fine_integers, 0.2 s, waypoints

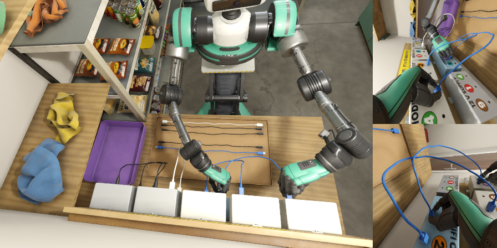R 695 -28 211, 71 3 -71, -4 100 1, 1, tips 17 35 124, 16 58 125, 6 45 63, -10 43 56, -22 42 51. L 700 174 371, 67 -6 -74, 5 100 -4, 1, tips 17 -36 124, 16 -59 125, 7 -45 63, -10 -43 56, -22 -42 51. Base. Camera 771 -42 1034, -40 -16 -90, -9 99 -14
69548,-2833,21131,-374,23534,302,135,1700,3508,12395,1630,5798,12532,606,4487,6262,-1030,4311,5613,-2195,4169,5118,69999,17423,37076,478,24008,-673,114,1741,-3589,12366,1643,-5887,12480,656,-4520,6250,-984,-4346,5620,-2186,-4222,5069,0,0,0

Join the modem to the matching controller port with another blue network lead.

69734,-3049,21217,-324,23470,258,0,1884,6886,10735,2285,2430,10654,684,4488,6303,-1054,4303,5581,-2133,4095,5140,70115,17554,37088,397,23955,-633,59,1857,-6809,10788,2246,-2625,10706,651,-4519,6235,-993,-4360,5610,-2154,-4226,5052,20,-1,-1
